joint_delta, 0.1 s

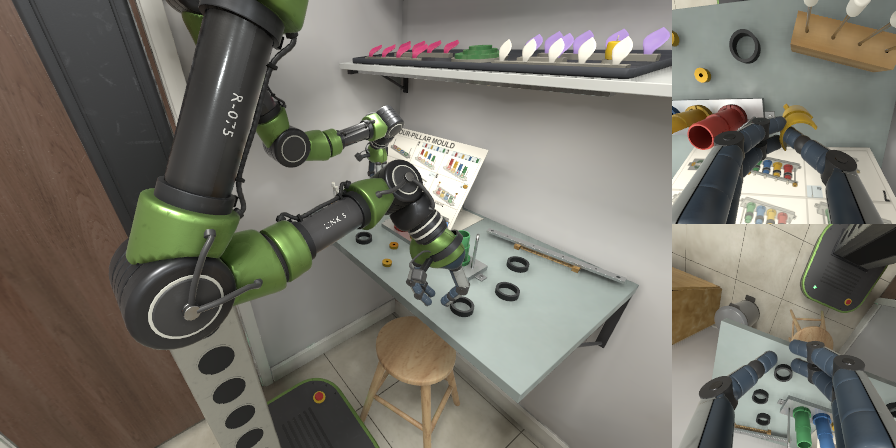R joints -8 -39 133 -41 -77 -104, 271 -270 1036, 10 -3 -99, -46 89 -7, 13, tips 0 -16 146, 12 14 147, -12 14 147. L joints 0 15 80 -34 -94 -101, 548 264 995, -9 -10 -99, 12 99 -11, 0, tips 0 6 145, 12 -6 146, -12 -7 146. Torso joints 841. Base. Camera -102 -568 1484, 42 74 -52, 84 -53 -8

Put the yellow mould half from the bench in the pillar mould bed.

R500500500500500500499t500500500i500500500m500500500 L500529486551419703500t500488494i500511495m500510496 B500500500
